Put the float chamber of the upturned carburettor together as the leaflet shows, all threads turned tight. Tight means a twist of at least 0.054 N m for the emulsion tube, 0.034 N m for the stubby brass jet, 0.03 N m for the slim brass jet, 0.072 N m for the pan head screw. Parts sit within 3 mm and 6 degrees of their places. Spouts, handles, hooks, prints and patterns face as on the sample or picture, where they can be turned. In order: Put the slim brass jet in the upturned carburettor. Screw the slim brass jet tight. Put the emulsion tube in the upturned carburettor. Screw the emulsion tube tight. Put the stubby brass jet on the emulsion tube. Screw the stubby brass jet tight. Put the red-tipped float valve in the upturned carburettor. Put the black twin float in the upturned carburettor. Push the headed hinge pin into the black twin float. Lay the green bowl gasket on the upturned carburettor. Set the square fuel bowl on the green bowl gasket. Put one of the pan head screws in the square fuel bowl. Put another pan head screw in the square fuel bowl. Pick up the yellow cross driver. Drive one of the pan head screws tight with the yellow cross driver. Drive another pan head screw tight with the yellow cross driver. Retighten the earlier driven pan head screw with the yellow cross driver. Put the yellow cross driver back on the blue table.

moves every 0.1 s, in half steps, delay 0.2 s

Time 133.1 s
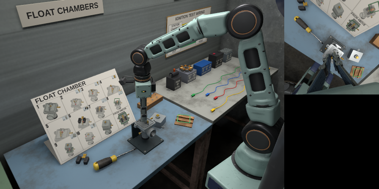C531 R500642437500600500506500600009e574537404

R505500507500612500500
R506500505500612500500
R506500505500612500500
R508500504502610499500
R508500502502608499500
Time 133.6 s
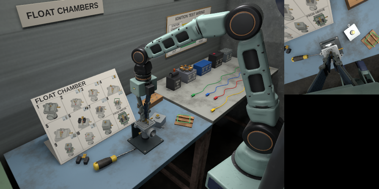C531 R501642438500600500590500544009e573537402

R508500502500590500500
R506500501500566500510
R503500501502524499507
R500500500502482499500
R496500501500440500500
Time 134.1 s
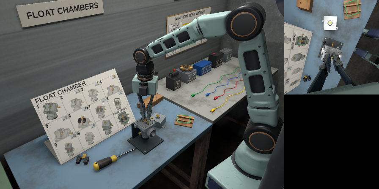C531 R503642439500600500597500477015e573536400

R493500500499410498500
R492500498499400498500
R492500496498398501500
R494500495498396501500
R495500496500398500500
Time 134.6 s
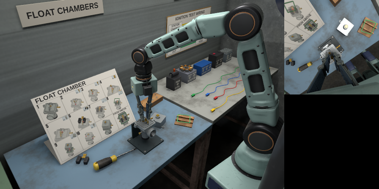C531 R501642438500600500585500552016e573537402

R494500495500398500500
R497500492500398500500
R500500493500398500500
R500500493500404500500
R499500496500440500500
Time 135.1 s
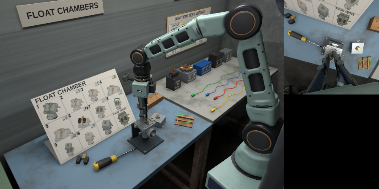C531 R500642437500600500505500600016e574537404

hold
hold
hold
R500500500500514500484
R499500503500534500500
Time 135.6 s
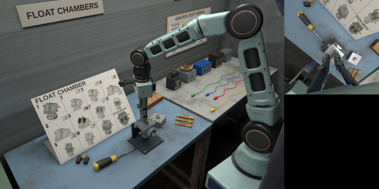C531 R500642436500600500479500598016e574537405

R499500506500568500500
R500500507500596500500
R503500508500608500500
R505500507500612500500
R506500505500612500500
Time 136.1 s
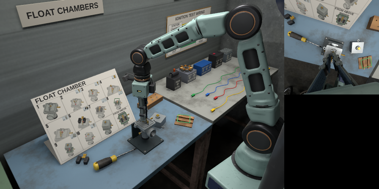C531 R500642437500600500546500589009e573537403

R508500504500612500500
R508500504502612499500
R508500502502608499500
R508500502500590500500
R506500501500564500510
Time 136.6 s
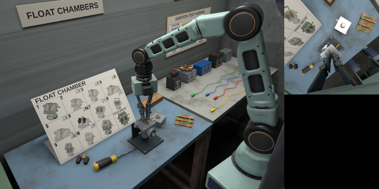C531 R502642439500600500600500504009e573536401

R503498501502522499507
R500498500502478499500
R494500499500432500500
R493502500500400500500
R492500498500388500500
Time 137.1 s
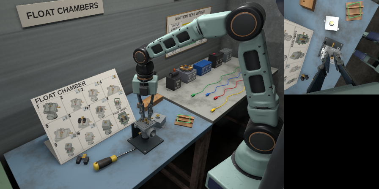C531 R503642439500600500600500501016e573536400

R492500496499384498500
R491500494499382498500
R493500493498384501500
R497500492498384501500
R500500493500388500500
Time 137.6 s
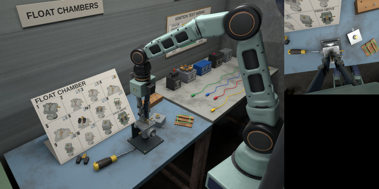C531 R500642437500600500546500589016e573537403

R500500493500414500500
R499500496500446500484
R500500500500486500500
R499500503500524500500
R501500504500566500500
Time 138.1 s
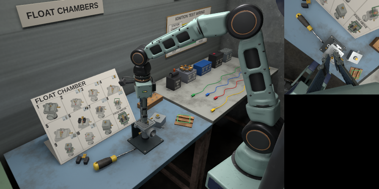C531 R500642436500600500483500599010e574537405

R500500507500598500500
R503500508500610500500
R505500507500612500500
R505500507502610499500
R506500505502612499500
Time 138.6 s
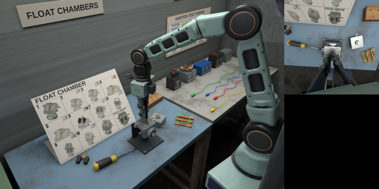C531 R501642438500600500564500577009e573537403

R508500504500612500500
R509500503500608500500
R508500502502590499500
R506498501502564499510
R503498501500522500507
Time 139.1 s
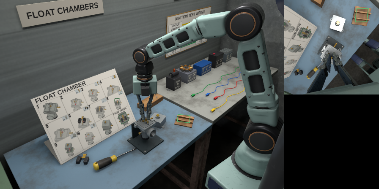C531 R503642439500600500599500489009e573536400

R500500500500478500500
R494502499500434500500
R490500500500400500500
R492500498500386500500
R492500496500386500500
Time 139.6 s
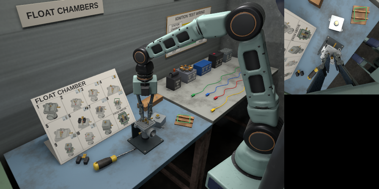C531 R502642439500600500598500522016e573536401

R494500495500386500500
R495500493500384500500
R497500492500384500500
R497500492500388500500
R498500494499414498500
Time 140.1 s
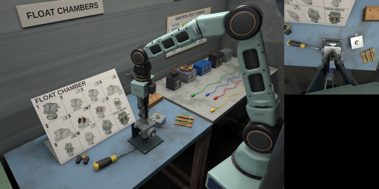C531 R500642437500600500525500597016e574537403

R499500496499446498484
R502500499500486500500
R501500502500524500500
R501500504500566500500
R503500508500598500500
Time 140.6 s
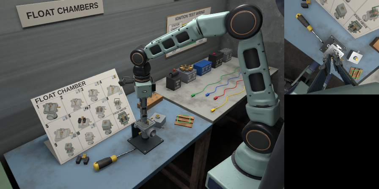C531 R500642436500600500491500600009e574537404

R503500508500610500500
R505500507502612499500
R506500505502612499500
R508500504500610500500
R509500503502612499500
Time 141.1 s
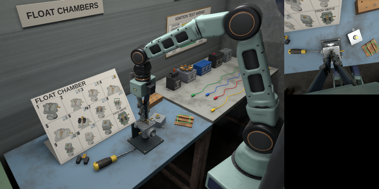C531 R501642438500600500579500562008e573537402

R508500502502610499500
R507500500502590499500
R507500500502564499510
R503500501500522500508
R500500500500482500500
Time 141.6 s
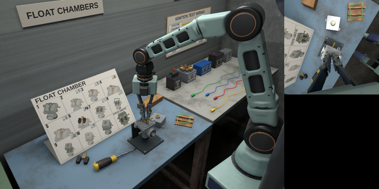C531 R503642439500600500598500478009e573536399

R494500502500442500500
R492500498500412500500
R492500498500398500500
R493500497500396500500
R493500497500398500500
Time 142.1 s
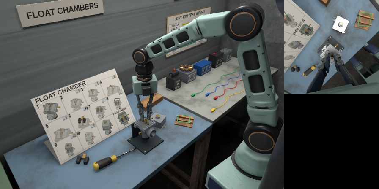C531 R502642438500600500594500535016e573536401

R494500495500398500500
R495500493500398500500
R497500492500398500500
R499500491500398500500e507502514
R500500493500406500500
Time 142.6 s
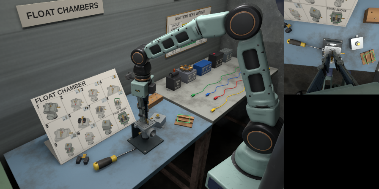C531 R500642437500600500524500597016e573537403

R501500497500442500500
hold
R499500498499496498500
R500500500
hold
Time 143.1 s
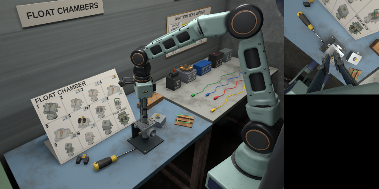C531 R500642436500600500479500598016e574537405

R500500500500504500484
R500500500500516500500
R499500503500534500500
R501500504500566500500
R502500506501596502500
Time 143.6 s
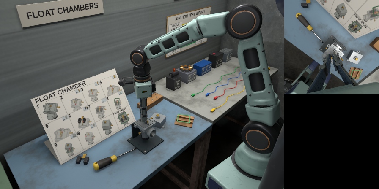C531 R500643436500600500491500600009e574537405

R503500508501610502500
R505500507500612500500
R506500505502612499500
R506500505502612499500
R508500504500612500500
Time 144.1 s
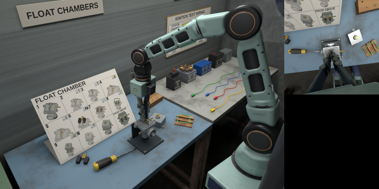C531 R501643438500600500578500562008e573537403

R509500503500608500500
R508500502502592499500
R506500501501566497510
R503500501499522498508
R497500499500478500500
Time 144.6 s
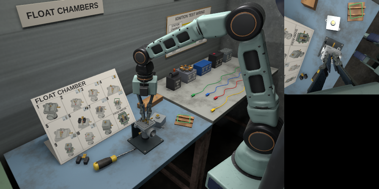C531 R503643439500600500598500478012e573536400

R494500499500432500500
R492500498500400500500
R492500498500388500500
R493500497498384501500
R494500495498382501500
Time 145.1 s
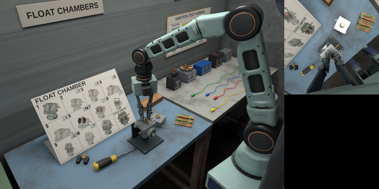C531 R501643438500600500591500542016e573537402

R495500493500386500500
R497500492500384500500
R497500492500388500500
R498500494500414500500
R499500496500446500484
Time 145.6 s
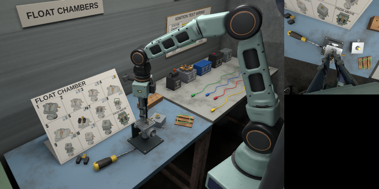C531 R500643437500600500505500600016e574537405

R502500499500486500500
R501500502500524500500
R501500504500566500500
R502500506500598500500
R503500508500610500500
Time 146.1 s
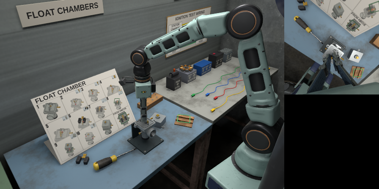C531 R500643437500600500506500600009e574537404

R505500507500612500500
R506498505500614500500
R508498504500612500500
R508498504502612499500
R508498502502610499500
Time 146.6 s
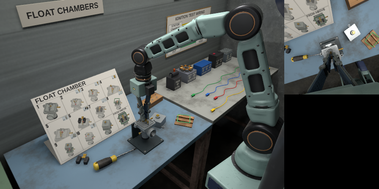C531 R501643438500600500589500545009e573537402

R508498502500590500500
R506498501500564500510
R503498501500522500507
R500498500500478500500
R496500501500432500500
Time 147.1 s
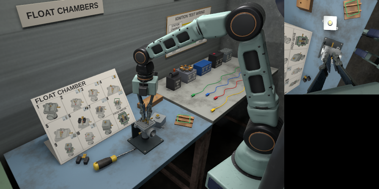C531 R503642439500600500598500478016e573536400

R490502500500400500500
R491502497499386498500
R492500496499384498500
R494500495500384500500
R495500493500386500500
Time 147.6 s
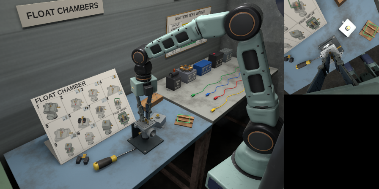C531 R501643438500600500579500561016e573537403

R497500492498384501500
R497500492498388501500
R500500493500414500500
R499500496500446500484
R500500500500486500500
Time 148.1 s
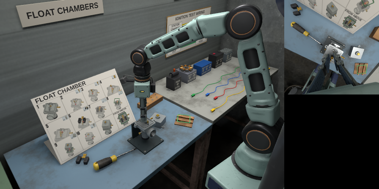C531 R500643436500600500491500600016e574537405

R501500502500526500500
R501500504500566500500
R502500506500596500500
R503500508502610499500
R505500507502612499500
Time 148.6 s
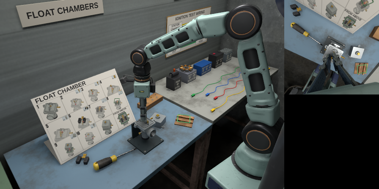C531 R500643437500600500526500597009e573537404

R506500505502612499500
R508500504502612499500
R509500503502612499500
R508500502502610499500
R507500500502592499500
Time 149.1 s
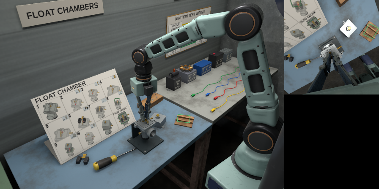C531 R502643439500600500597500525009e573537401

R507500500500564500510
R503500501500522500507
R498500501500478500500
R493500500499432498500
R493500500500400500500
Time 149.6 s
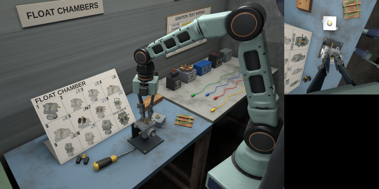C531 R503643439499600500599501485016e573536400

R492500498500386500500
R492500496500386500500
R491500494500384500500
R494500492500384500500
R497500492500384500500
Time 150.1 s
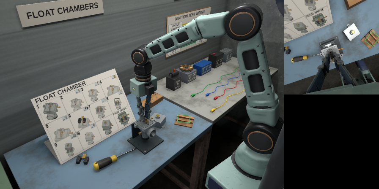C531 R501643438500600500565500576016e573537403

R498500494500388500500
R498500494498414501500
R501500494500442500500
R501500497500470500500
hold
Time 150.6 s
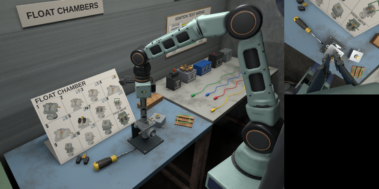C531 R500643436500600500482500598016e574537405

R500500500
hold
R500500500500504500484
R500500500500512500500
R499500503500526500500
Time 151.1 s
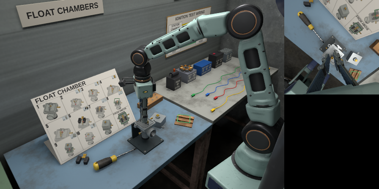C531 R500643436500600500479500598014e574537405

R501500504500552500500
R502500506500576500500
R502500506500586500500
R502500506502588499500
R505500507502588499500
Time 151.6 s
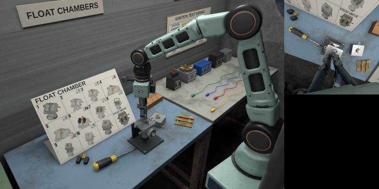C531 R500643437500600500532500595009e573537404

R505500507500586500500
R505500504500572500500
R504500502502550499510
R502500499502516499507
R501500497500478500500
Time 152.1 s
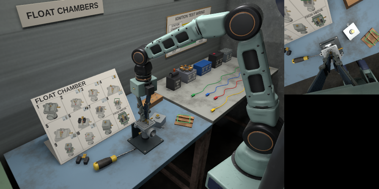C531 R501643438500600500586500552012e573537402

R499500496500438500500
R497500495499410498500
R495500493499400498500
R497500495498402501500
R499500496498424501500
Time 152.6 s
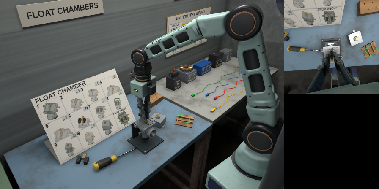C531 R501643437500600500542500591016e573537403

R501500497500450500484
R499500498500482500500
R500500500500506500500
R500500500500520500500
R499498503500524500500
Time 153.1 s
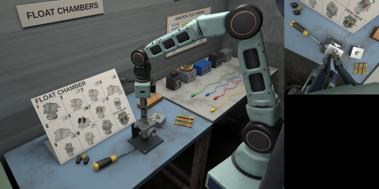C531 R501643437500600500507500600010e574537404

R500498500500518500500
R500498500
hold
hold
hold
hold
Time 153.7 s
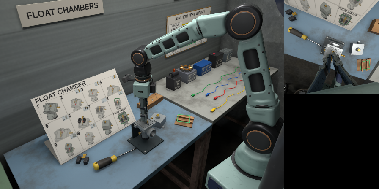C531 R501643437500600500519500598009e574537404

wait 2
R500496500500516500500
R501496502500536500500
R501496502500550500500
R502496503500558500500
R502496503500562500500
R502496503502564499500
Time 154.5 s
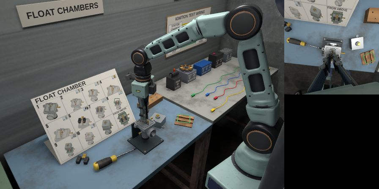C531 R501643437500600500551500586009e573537403

R502496503502564499500
R504496502500564500500
R504496502500562500500
R504496502502564499500
R504496502502564499500
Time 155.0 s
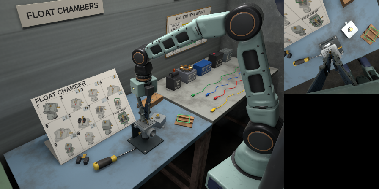C531 R502643438500600500591500542009e573537401

R504496502500560500500
R503496501500536500500
R500500500500498500500
hold
hold
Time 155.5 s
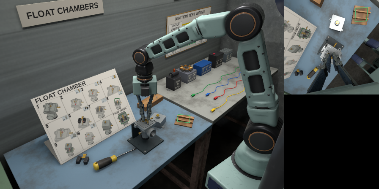C531 R502643438500600500600500506009e573536401

hold
hold
R502500499500514500500
R502498499500528500500
R502498499500532500500
R503498501500528500500
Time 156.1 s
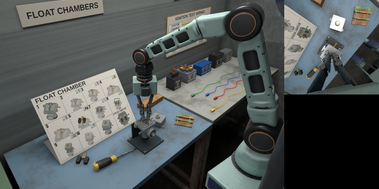C531 R502643438500600500600500498009e573536400

R503498501500516500500
hold
hold
R500498500500500500510
R500498500500500500508
hold
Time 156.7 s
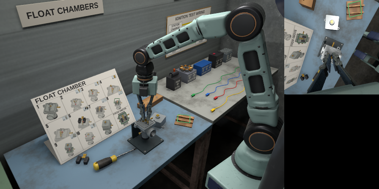C531 R503643438500600500599500485008e573536400

hold
R501498502
R500484507500496500500
R501468519500490500504
R504470551500476500500
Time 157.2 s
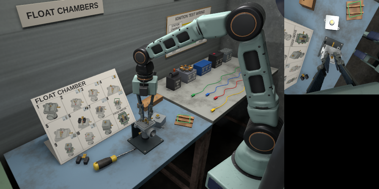C531 R503642438500600500599500486017e573536400

R503480585500458500500
R503494607499442498500
R505502613500432500500
R504510611500424500500
R504512611501418502500
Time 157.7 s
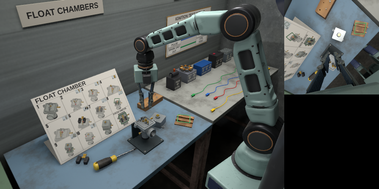C531 R504636458500600499597500523020e570540410

R503518610501414502500
R506520608501412502500
R505524606502412499500
R505528606503414501500
R507536605501420502500
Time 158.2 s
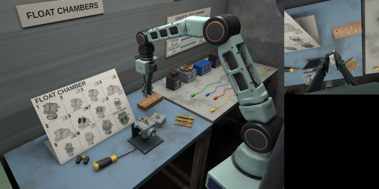C531 R505641489500600499553501585020e565552431

R509540601501428502500
R506546590501438502500
R504548577501452502500
R504552558503468501500
R502552538503482501500
